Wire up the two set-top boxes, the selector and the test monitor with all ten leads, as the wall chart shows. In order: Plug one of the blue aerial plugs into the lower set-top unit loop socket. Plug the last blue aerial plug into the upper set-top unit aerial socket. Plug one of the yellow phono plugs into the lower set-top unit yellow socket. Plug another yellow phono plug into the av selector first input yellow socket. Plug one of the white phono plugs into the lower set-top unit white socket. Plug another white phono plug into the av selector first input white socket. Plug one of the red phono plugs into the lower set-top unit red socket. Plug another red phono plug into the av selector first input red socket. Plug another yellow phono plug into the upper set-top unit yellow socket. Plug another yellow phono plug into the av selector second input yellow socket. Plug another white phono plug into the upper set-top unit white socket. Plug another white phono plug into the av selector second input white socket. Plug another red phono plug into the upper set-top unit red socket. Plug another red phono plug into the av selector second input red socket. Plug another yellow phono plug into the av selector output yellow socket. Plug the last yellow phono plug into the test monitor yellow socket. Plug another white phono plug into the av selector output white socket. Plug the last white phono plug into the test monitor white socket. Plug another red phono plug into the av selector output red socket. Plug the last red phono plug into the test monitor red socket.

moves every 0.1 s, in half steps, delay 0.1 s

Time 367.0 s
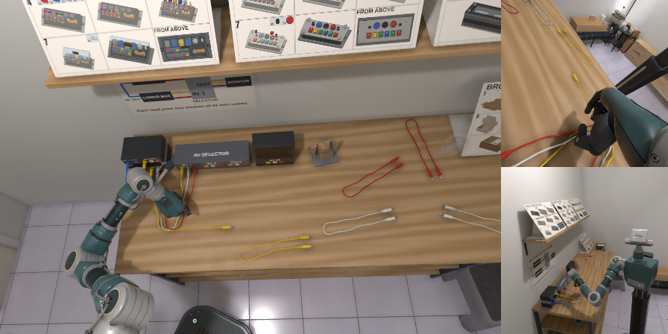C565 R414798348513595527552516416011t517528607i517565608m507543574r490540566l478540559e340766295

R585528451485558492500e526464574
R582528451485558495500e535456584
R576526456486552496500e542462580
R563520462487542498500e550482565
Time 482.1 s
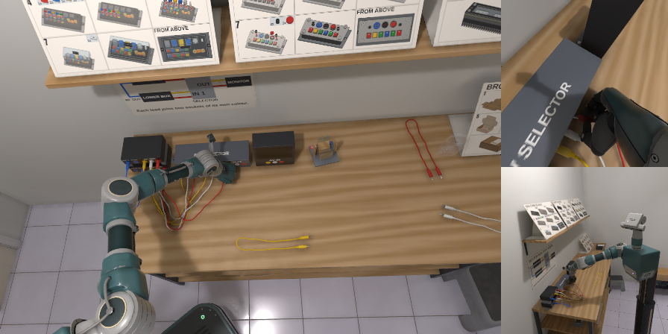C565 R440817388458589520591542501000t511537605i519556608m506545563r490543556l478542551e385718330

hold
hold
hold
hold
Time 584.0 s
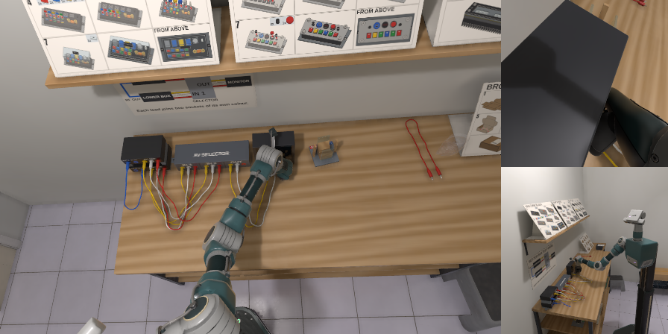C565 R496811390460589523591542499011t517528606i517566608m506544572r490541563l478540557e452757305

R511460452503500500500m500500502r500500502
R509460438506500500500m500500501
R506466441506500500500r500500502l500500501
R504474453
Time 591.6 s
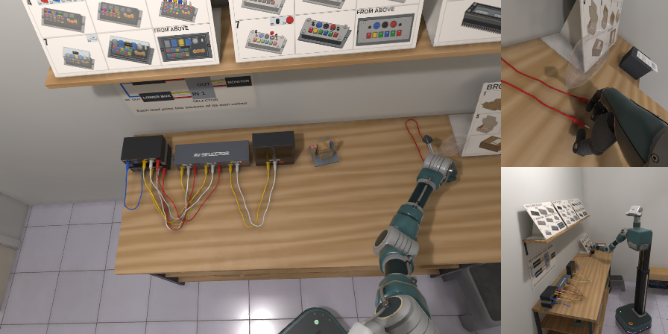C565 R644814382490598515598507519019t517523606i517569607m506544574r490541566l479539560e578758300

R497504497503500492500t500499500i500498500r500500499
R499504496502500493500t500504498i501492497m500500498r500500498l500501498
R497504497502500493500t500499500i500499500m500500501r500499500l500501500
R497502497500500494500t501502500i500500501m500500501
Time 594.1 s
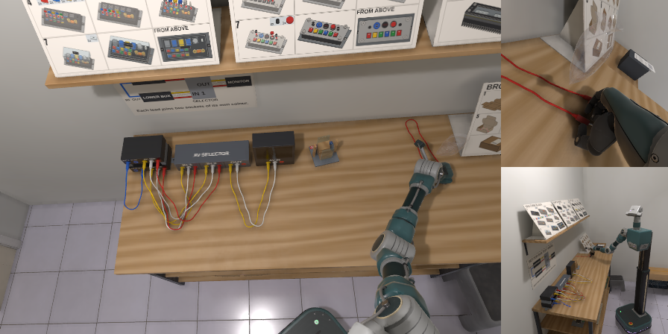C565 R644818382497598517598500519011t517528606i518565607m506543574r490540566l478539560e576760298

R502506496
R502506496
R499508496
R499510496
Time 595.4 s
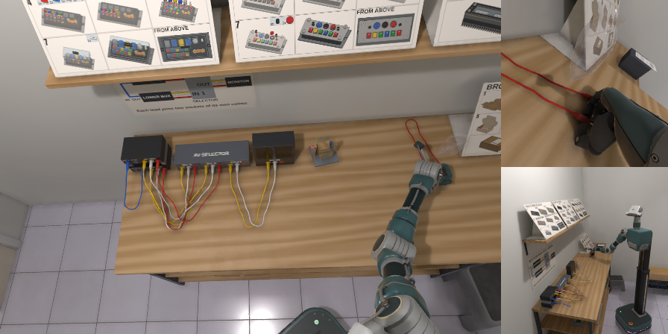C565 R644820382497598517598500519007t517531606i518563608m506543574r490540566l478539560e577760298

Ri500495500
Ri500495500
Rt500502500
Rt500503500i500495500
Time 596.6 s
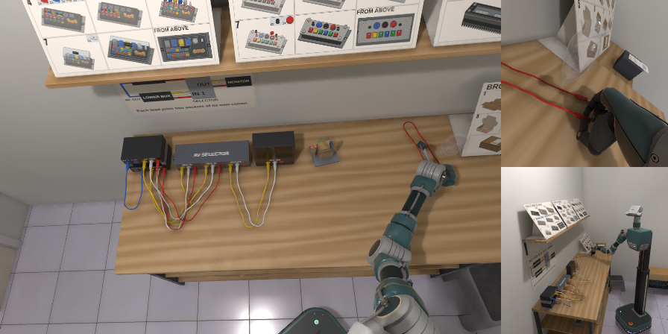C565 R643811375497598517598499518000t518536606i520556607m506543568r490540561l479539555e573765292

R463480426499520501500i501488493m500500497r500501497l500500498
R440482433500532500500m500500497l500501498
R418486445499544499500t503511494m500500497r500501498l500501498
R406488455499552499500i500489493m500501498
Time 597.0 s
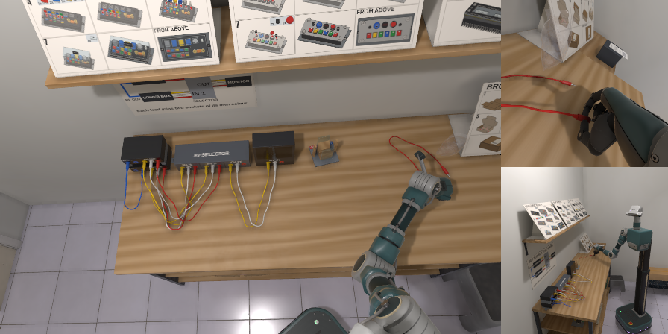C565 R632808361501598517600500497000t516536605i520556607m506543564r490541558l479540552e558771284

R400490463499556499500r500501499l500501499
R400492463497558500500m500501499
R402496462497558500500
R406498461499554499500t503511494r499501499l500501499
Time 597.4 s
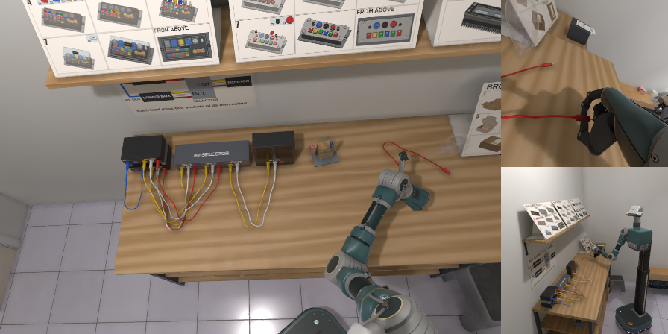C565 R611807353507599515591500458000t517536606i524555607m506545563r490542557l478541552e540769285

R413506460499550499500
R420512456499544499500e459492491
R432520454497538500500e484506476
R444526456499532501500t504511494i497489493r500501500e503514473
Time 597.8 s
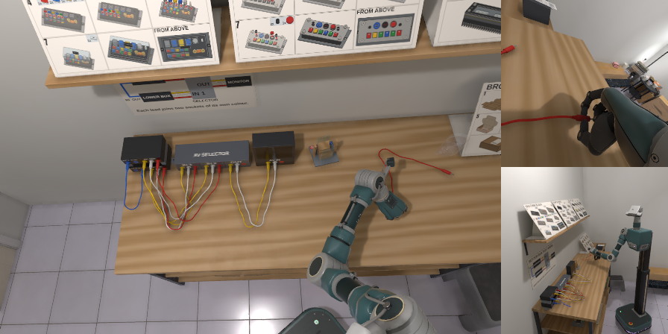C565 R595810344512599512572500431000t517536606i524555607m506545563r490542556l478542551e530768282

R465530470500522500500e515514478
R481530485500512500500e524514484
R493524493e525510491
R499516496e520508495
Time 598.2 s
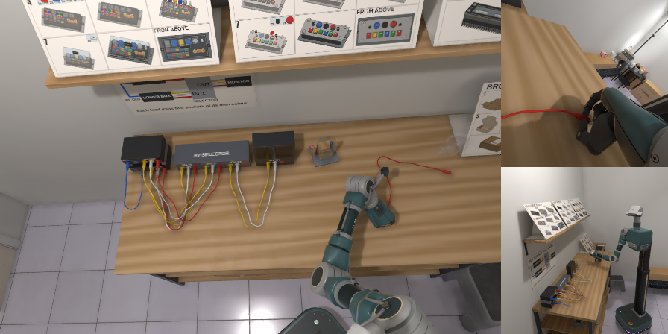C565 R590816340513599511564500423000t518535606i520556607m506545563r490543556l478542551e534770277

R500508497
hold
hold
hold
hold
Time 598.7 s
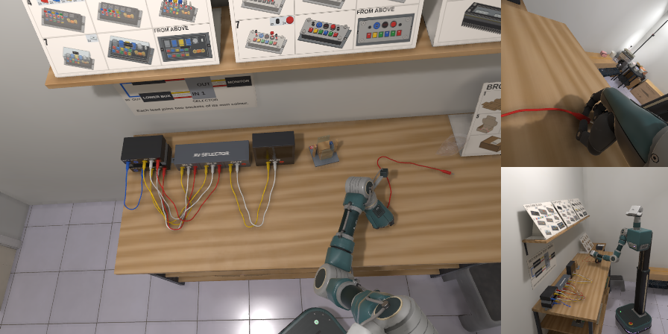C565 R590817340513599511565500424000t518535606i520556607m506545563r490543556l478542551e535771277

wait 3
R500502497
R500506497499500501500
R502508496
R500508497
R500508497t503511495i501489494
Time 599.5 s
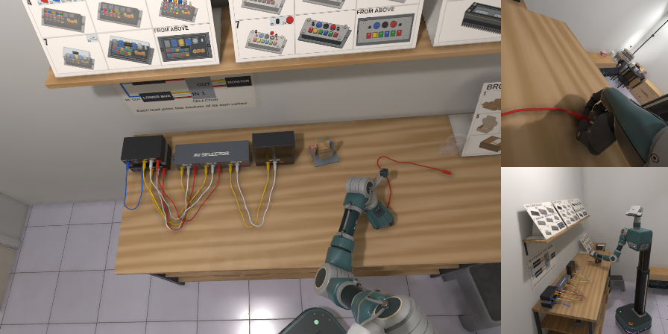C565 R590819340512599510564500424000t519535606i520556607m506545563r490543556l478542551e535771277

R500508497
R500508497
R499508499
R499506499
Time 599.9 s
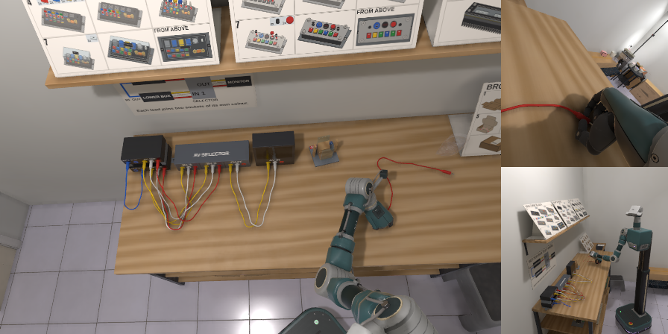C565 R590821340512599510564500424000t520535606i519556608m506545563r490543556l478542551e535771277

R500498497
hold
hold
hold
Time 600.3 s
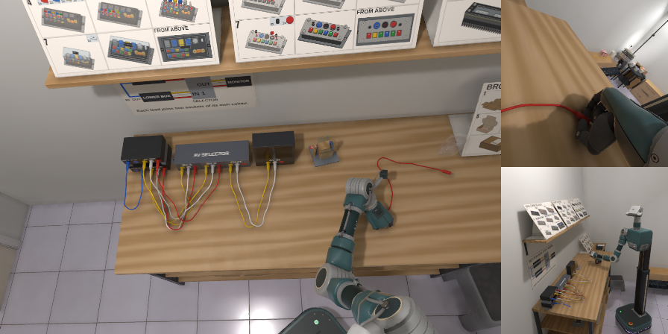C565 R590821340512599510564500424000t520535606i519556608m506545563r490543556l478542551e535771277

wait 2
R499498499t500506497i501494497
Rt500501500i500499500
Rt500499500i500501500
R500498497t500499500i500501500
Rt500498500i500502499
Rt501497501i500502499
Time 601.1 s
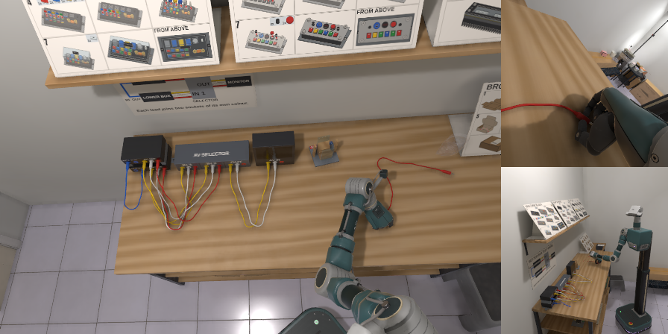C565 R590820340512599510565500424003t520534606i518558608m506545563r490543556l478542551e535771277

Rt499492501i499508499m500499504r500499502l500499501
Rt498495501i499507500m500500506r500500504l501498505
Rt498498500m500500506r500499504l500499504
Rt498500499m500500506r500497505l501498504
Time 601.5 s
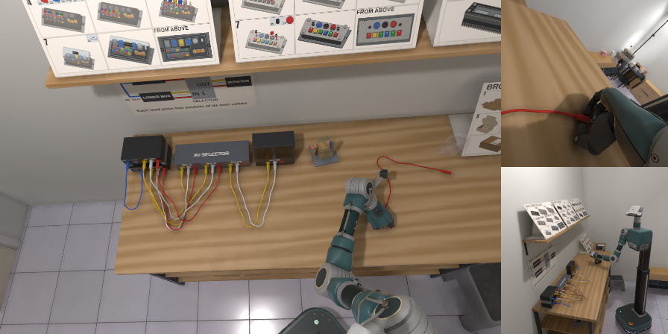C565 R590820340512599510564500424012t519527607i518565607m506544567r490543559l478540554e535771277

R499494499t499505499i501496500m500499506r500498506l501499505
R499482499t499505500r500499505
R500468497500498500500t500504500i500495500m500500502
R502450496500494500500t500502500i500496500l500500501e510504496
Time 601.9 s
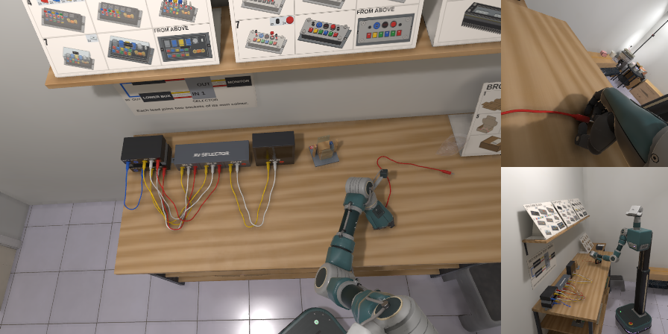C565 R590818340512599510565500424006t517532607i518562607m506543574r490540565l479539559e535771277

R503446497500482500500t500496500i499504500e524512481
R506462500501460499500e539522460
R506484500503444500500e546528440
R507496499503436500500e565528431
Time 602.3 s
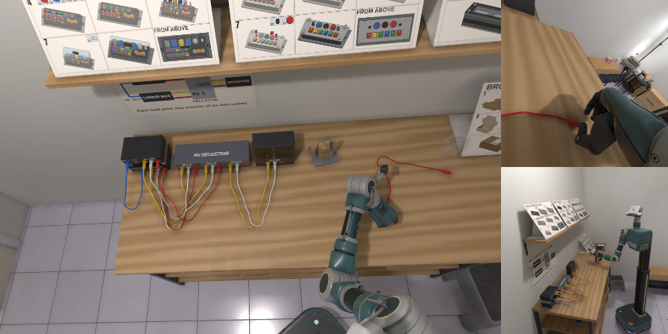C565 R591809340510599513579500439010t517529606i518565607m506543574r490540566l479539560e542775269

R507498499503436500500e570522432
R507500499501436501500
R507500502501436501500
R507498502504436502500e568506439
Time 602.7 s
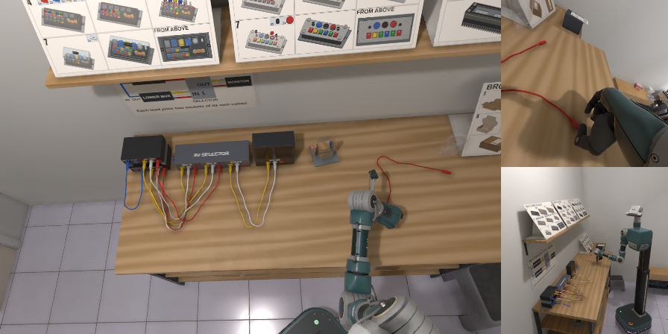C565 R592809341503599517598500481011t517528607i517566608m506543574r490540566l479539560e554779255

R510498502504436502500e610498439
R511498501504436502500e640482444
R511500501504438502500e631472452
R507500502503438503500e604468458
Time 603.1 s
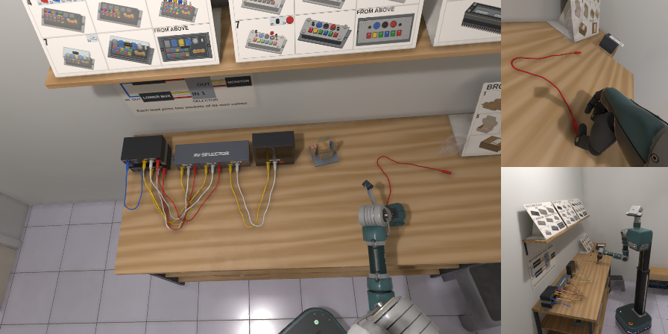C565 R593808343495598518596500528011t517528607i517566608m506543574r490540566l479539560e579776243

R505498503503436503500
R507496505503436503500
R510498505503436503500
R510498505504436504500e597444488
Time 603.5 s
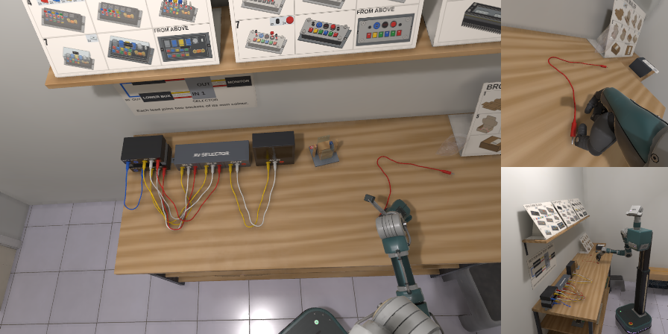C565 R593808343486598514573500569011t517528607i517566608m506543574r490540566l479539560e597768237

R510496505503438506500e601434498
R510496508501438504500e599424511
R508496509503436503500e595414525
R507496507503436503500
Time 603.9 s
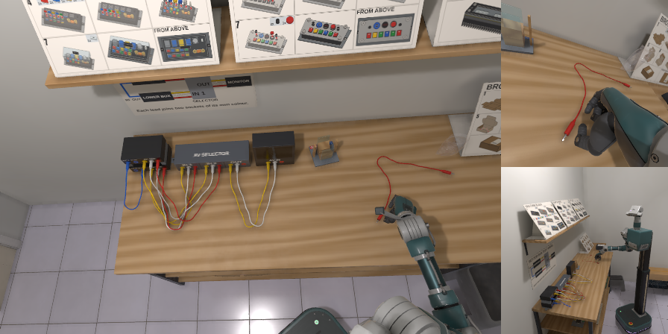C565 R594808344479598507533501594011t517528607i517566608m506543574r490540566l479539560e617753238

R507496507501436504500
R507496507501436504500e563416559
R507494510501438504500e538442560
R504494510500438503500e518468559
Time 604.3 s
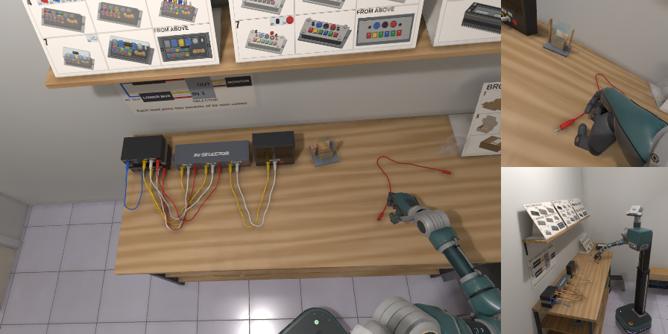C565 R595808345477597496487500599011t517528607i517566608m506543574r490540566l479539560e631736248

R501494510500436503500
R498494507500434506500
R497492505500438506500
R497494505500446503500
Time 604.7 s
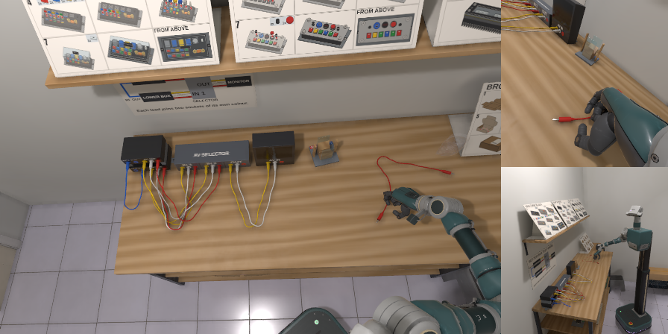C565 R596807347479597485444500583011t517528607i517566608m506543574r490540566l479539560e630735260

R498496504501456501500
R499496501500468500500
R500498500499480501500
R499498499499490501500
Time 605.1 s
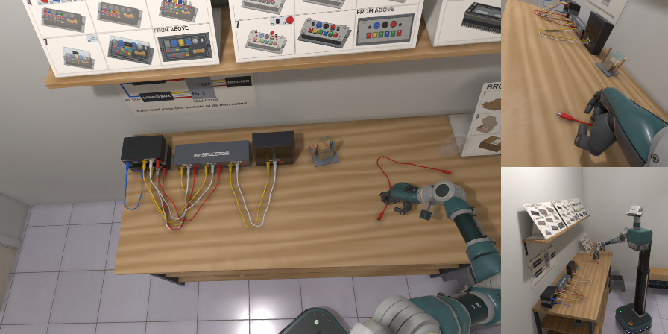C565 R596807347484597480423500563011t517528607i517566608m506543574r490540566l479539560e628736267

R499498499
hold
hold
hold
hold
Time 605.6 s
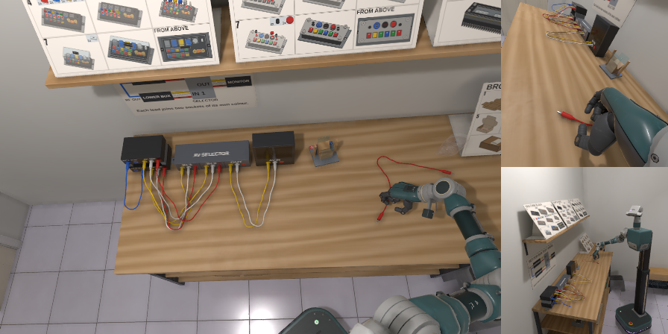C565 R596807347484596479421500561011t517528607i517566608m506543574r490540566l479539560e628736268

R497500500
hold
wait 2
R489510494501498499500
R481522488501496499500
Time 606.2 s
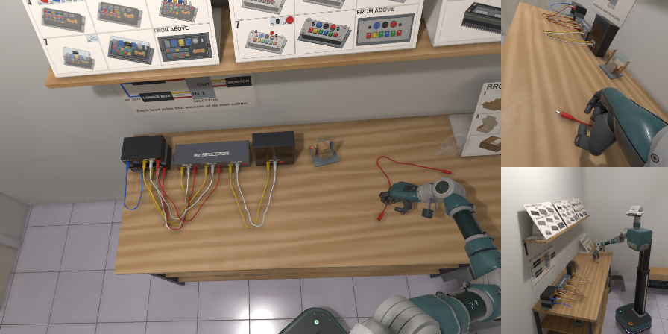C565 R595808347484597479421500561011t517528607i517566608m506543574r490540566l479539560e628736268

R474532483501494499500
R473536484
R478536487499496499500e488514508
R485530489e490510509
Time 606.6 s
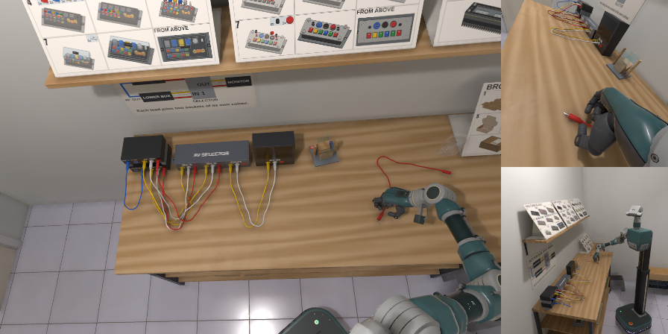C565 R590815344485597479419500558011t517528607i517566608m506543574r490540566l479539560e626740268

R492520494e491510505
R495514494e493510501
R497506497e496506504
hold
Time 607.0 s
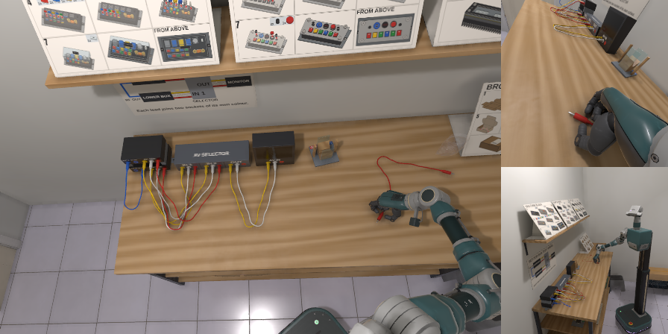C565 R589819344486597479418501558011t517528607i517566608m506543574r490540566l479539560e625741268

hold
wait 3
R499502499
R499506499501500501500
R499508499
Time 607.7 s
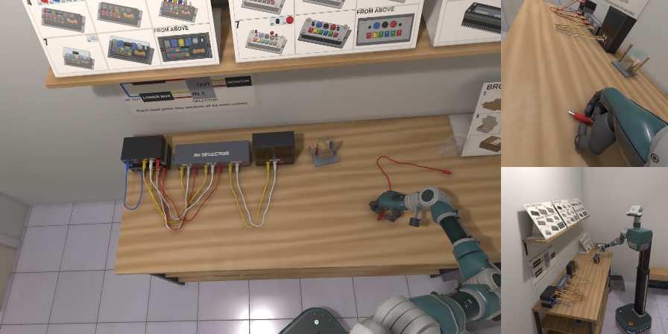C565 R589819344485597479418500558011t517528607i517566608m506543574r490540566l479539560e624741268

R497508497
R499498499
hold
hold
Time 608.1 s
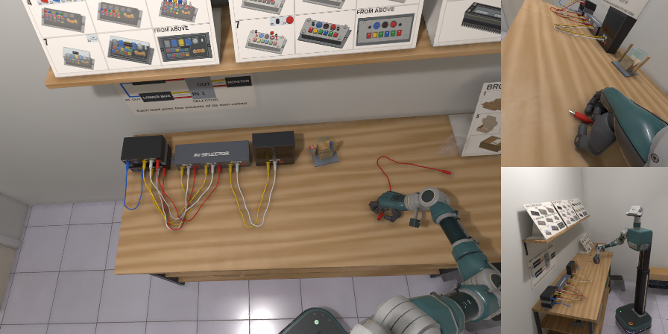C565 R590820344485597479418500558011t517528606i517566608m506543574r490540566l479539560e624742268

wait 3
Rt500501500
R497500497t500505500i500495500
R497502497
Rt500504500i501495500
Ri501495500
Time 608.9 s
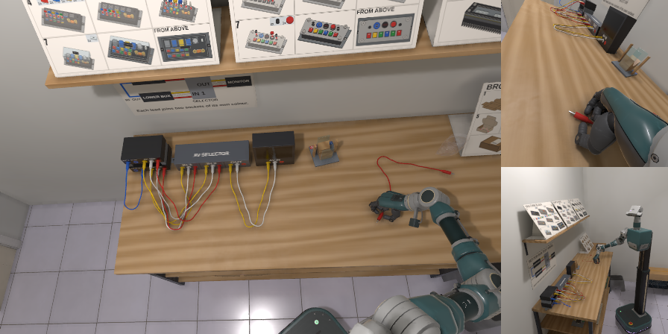C565 R589820344485597479418500558006t518532606i518562608m506543574r490540566l479539560e624742268

Ri501495500
Rt500502500i500495500
R499500499t500499500i500499500
Rt501507496i501493496m500500499r500500499l500500499
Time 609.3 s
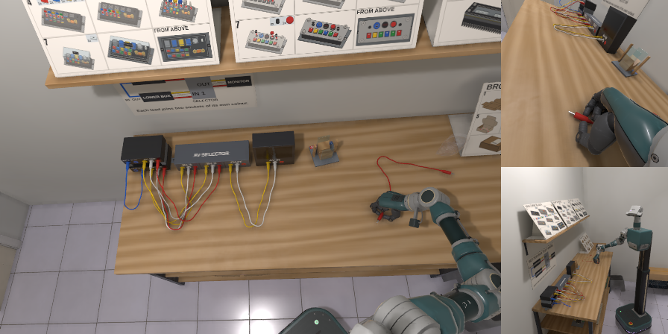C565 R589820344485597479418500558002t518533606i518557608m506543574r490540566l479539560e624742268

Rt502515492i503487491m500500497r500500497l501500497
R499492499t502517490i503485489
R499478499t501511494i502489493m500500497r500500497l501501497
R499460499t501508497i502491496m500500497r500500497l501501497
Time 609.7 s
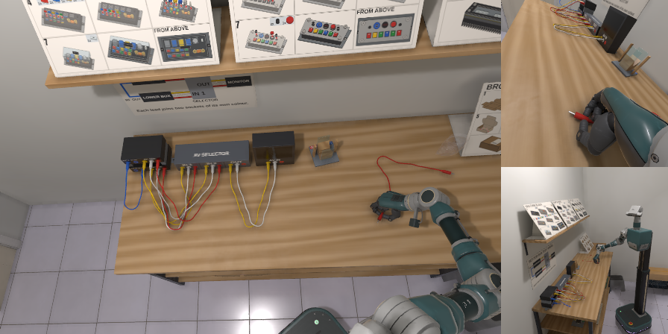C565 R589819344485597479418500558000t518535605i519556607m506544571r490540563l479539557e625741268

R499446499t500505499i499494498m500500497
R499430499497500503500t501505498m500500497r500500497l500500498
R500420497494500505500m500500497l500500498
R500408497490500507500m500500497r500501497l500500498
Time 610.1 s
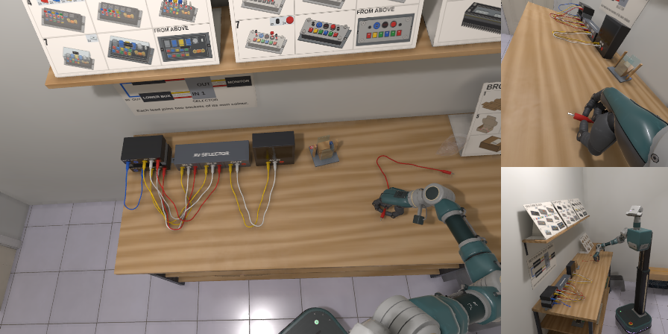C565 R589807344484596478418500558000t517535606i519556608m506544567r490540560l479540554e629735266

R499402499488500508500t501506497m500500497l500501498e519460510
R499408499488500508500t501508496i501492496m500500497r500501498e515464511
R497422497490500507500t502509496i502491495m500501498r500501498e511472509
R497442497493500504500t501510495i502490494l500501499
